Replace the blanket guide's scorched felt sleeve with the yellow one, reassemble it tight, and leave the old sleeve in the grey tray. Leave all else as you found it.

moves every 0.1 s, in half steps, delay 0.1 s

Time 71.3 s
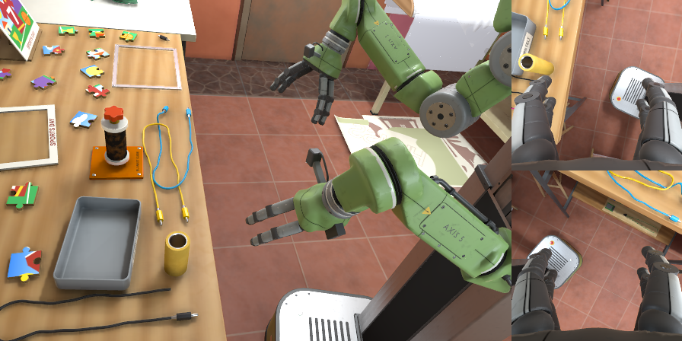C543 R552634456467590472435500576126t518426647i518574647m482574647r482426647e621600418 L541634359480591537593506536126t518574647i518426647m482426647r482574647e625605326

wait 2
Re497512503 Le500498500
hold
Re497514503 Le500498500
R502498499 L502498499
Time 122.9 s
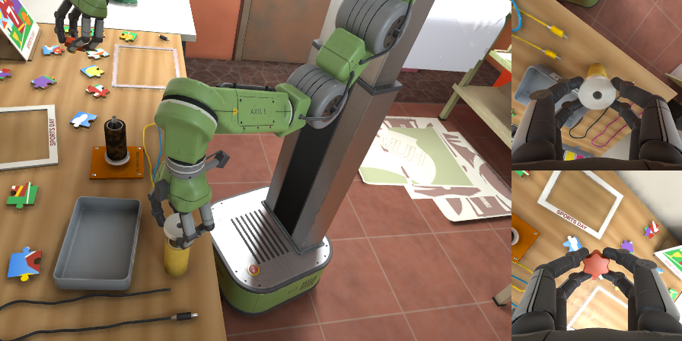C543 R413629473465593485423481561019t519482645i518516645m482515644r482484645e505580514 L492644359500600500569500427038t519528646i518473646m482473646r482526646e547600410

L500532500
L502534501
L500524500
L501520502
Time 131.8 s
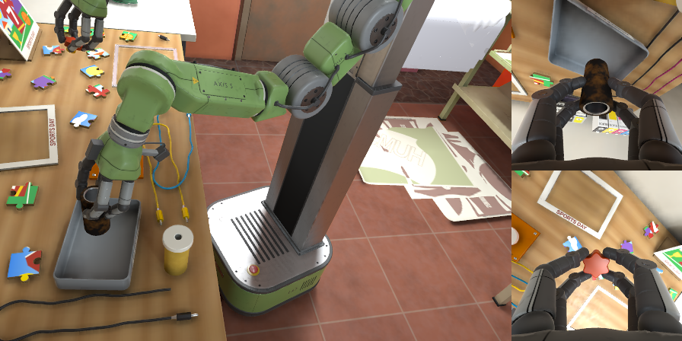C543 R413629473465593485423481561019t519482645i518516645m482515644r482484645e505580514 L454643365466592480551500414029t518522646i518477646m482478645r482520645e541600417

hold
hold
L501498502
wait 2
L501498502
hold
Lt500483493i501523491
L506512502
L508538502501500496500
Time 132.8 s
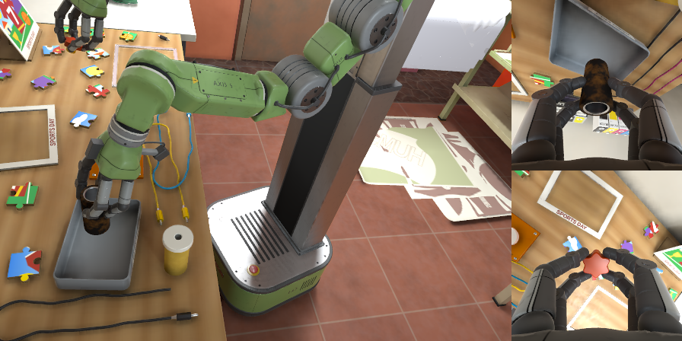C543 R413629473465593485423481561019t519482645i518516645m482515644r482484645e505580514 L454644365466592480551500414029t519522646i518477646m482478645r482520645e541600417

L510560503502500494500
L507562504501500496500
L508552502501500498500
L504540501
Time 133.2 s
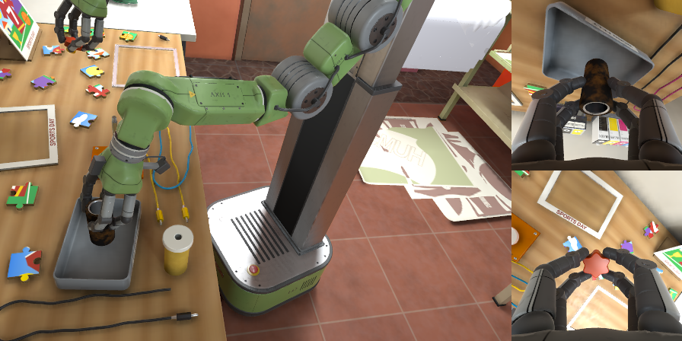C543 R413629473465593485423481561019t519482645i518516645m482515644r482484645e505580514 L456656366469593481551500414029t519522645i518477646m482478645r482520645e542601417

L502524501500500500500
hold
Li501523491m501519494r501483494
hold
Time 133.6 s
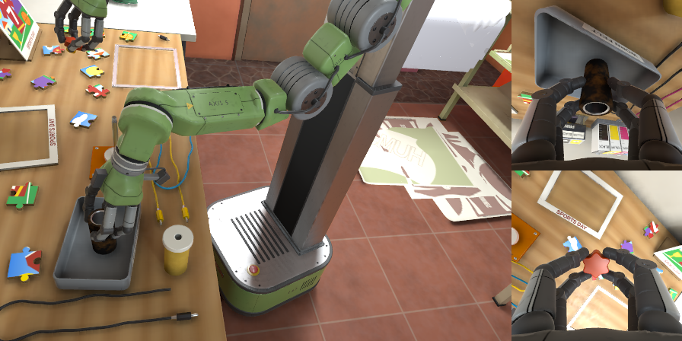C543 R413629474465593485423481561019t519482645i518516645m482515644r482484645e505580514 L456660366469593481551500414029t519522645i518477646m482478645r482520645e541601417

hold
Lt500492497i500512496m500510497r500491497
Lt500501500i500501500m500501500r500499500
Li500499500m500499500r500501500
Lt500501500i500498500m500499500r500501500
Lt500501500i500498500m500498500r500501500
L502494501t500502500i500498500m500498500r500502500
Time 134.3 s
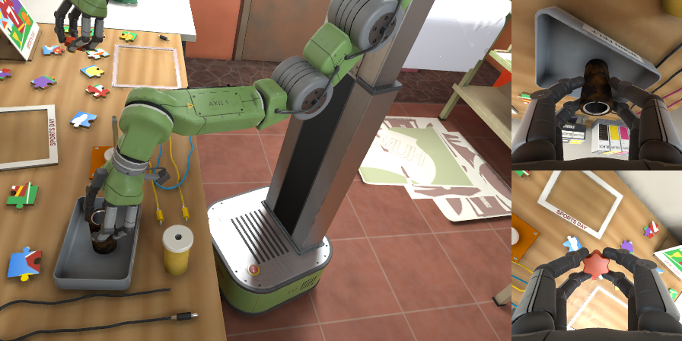C543 R413629474465593485423481561019t519482645i518516645m482515644r482484645e505580514 L456660366469593481551500414034t519525646i518475646m482476646r482523645e542601417

L502470501t500510500i500491500m500490500r500511500
L502438501t500515501i500483500m500482501r500517501
L504408501t499518501i500481500m500480501r500520501
L515396500500498500500t499516500i500483500m500482500r500518500
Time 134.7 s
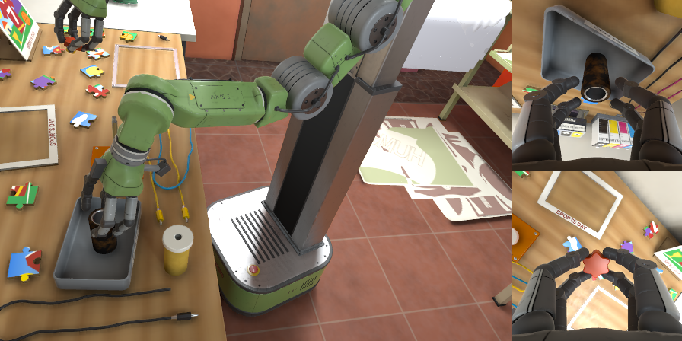C543 R413629473465593485423481561019t519482645i518516645m482515644r482484645e505580514 L456649366469593481551500414063t519540647i518460646m482460647r482538646e541600417

L543410493499492502500m500490500r500512500
L575434485497486503500t500505500
L600466482497484503500
L612488479497482503500
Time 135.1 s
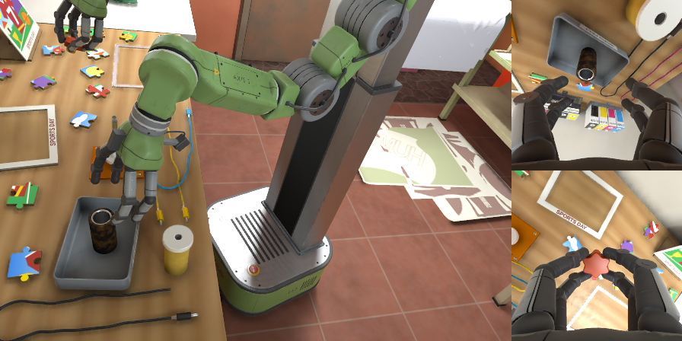C543 R413629474465593485423481561019t519482645i518516645m482515644r482484645e505580514 L469635363469592477558499418083t518550647i518450646m482451647r482549647e549603419

L616502478496478505500
L609510480496478505500
L578526486497486503500
L546542492
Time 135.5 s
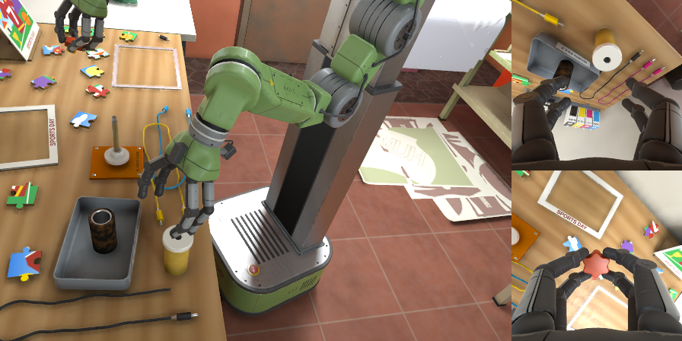C543 R413629473465593485423481561019t519482645i518516645m482515644r482484645e505580514 L490637359468590471568500427084t518550647i518450646m482451647r482550647e563608426

L519532497
hold
hold
hold
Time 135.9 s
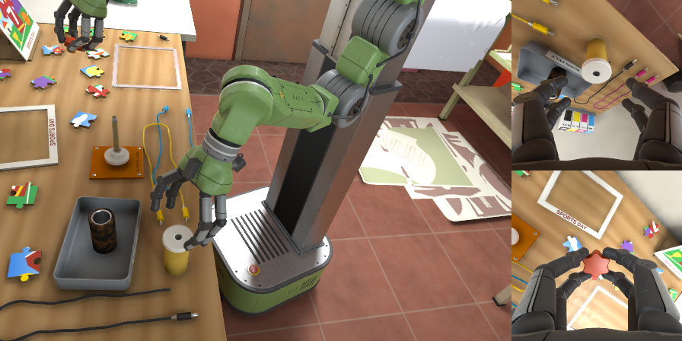C543 R413629473465593485423481561019t519482645i518516645m482515644r482484645e505580514 L492642359469590471568500427084t518550647i518450646m482451647r482550647e565609427

L501524502t500495500i500503500m500502500r500497500
L501550504t500490500i500509500m500508500r500491500
L503566505t500487500i500513500m500512500r500488500
L501568502t500492500i500512500m500512500r500488500
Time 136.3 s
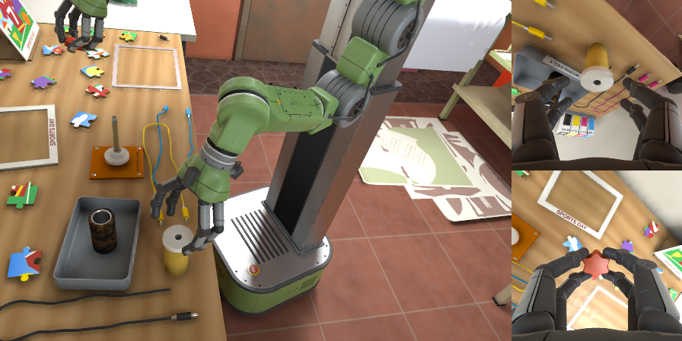C543 R413629474465593485423481561019t519482645i518516645m482515644r482484645e505580514 L492652359469591471568500427063t518539647i518460646m482459647r482540647e567610429

L502566501t500493500i500512500m500512500r500488500
L502554501t500490500i500512500m500512500r500488500
L504530501t500488500i500512500m500512500r500488500
L502508501t500488500i500512500m500513500r500488500
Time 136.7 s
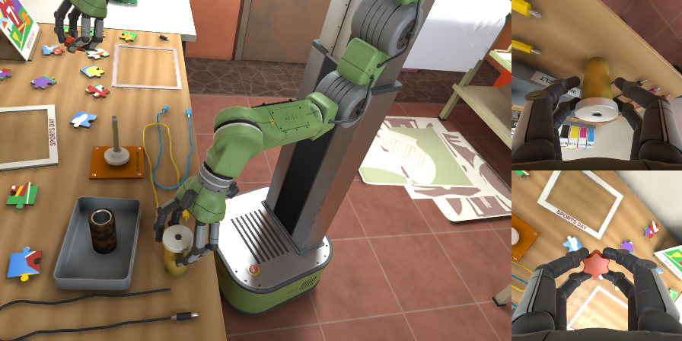C543 R413629473465593485423481561019t519482645i518516645m482515644r482484645e505580514 L492661359469591471568500427041t518529647i518472646m482471647r482528647e568611430

Lt500487500i500512500m500513500r500488500
L501498502t500499499i500502499m500502499r500498499
Lt500494497i500509496m500509496r500492496
Lt500489495i500518493m500517493r500484493
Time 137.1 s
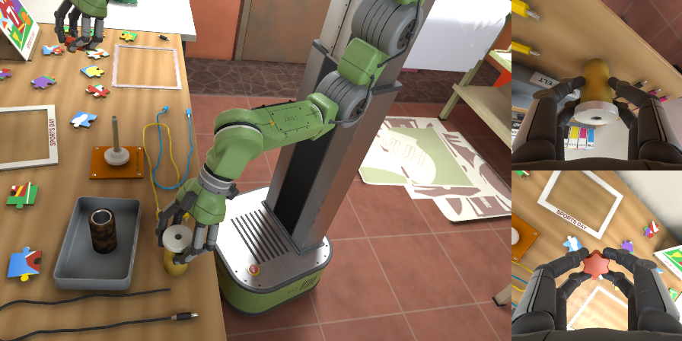C543 R413629474465593485423481561019t519482645i518516645m482515644r482484645e505580514 L492661359469590471568500427031t518524647i518476646m482477647r482523646e568611430

Lt500490496i500514495m500513495r500487495
L502498501t500491497i500513496
hold
L502494501
L501478502r500488497
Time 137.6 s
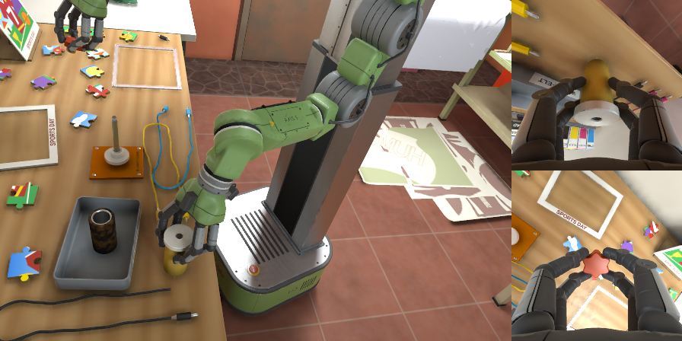C543 R413629473465593485423481561019t519482645i518516645m482515644r482484645e505580514 L492661359469590471568500427029t519523646i518477646m482478646r482522645e568611430

L501460502
L499448504
L498444506t500490497i500514496m500513496r500487496
L492434512t500489497i500516495m500515495r500484495
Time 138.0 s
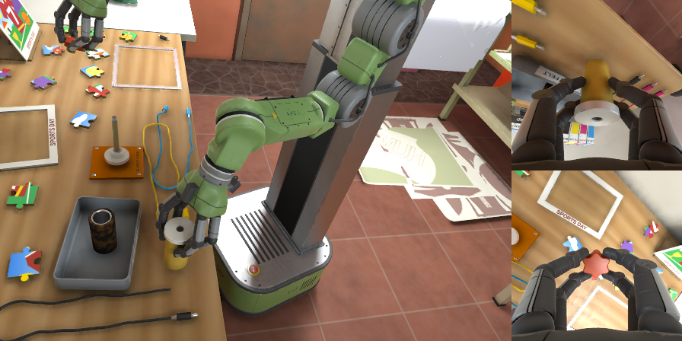C543 R413629473465593485423481561019t519482645i518516645m482515644r482484645e505580514 L492652360469590471568500427029t519523646i518477646m482478646r482522646e567610429

L488422520t500487496i500518494m500517494r500482494
L482408526t500487495i500519493m500518493r500481493
L478400534502500501500
L470402548
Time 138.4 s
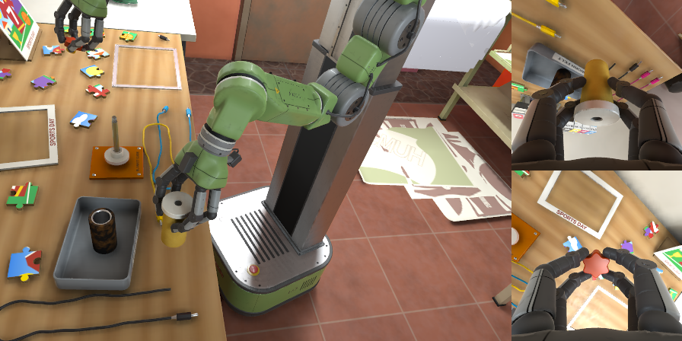C543 R413629473465593485423481561019t519482645i518516645m482515644r482484645e505580514 L489634365469590471568500427028t519522646i518477646m482478646r482521646e563608427

L461414560500502500500
L453434572501514498500
L446452583502528499500
L440474589502534499500
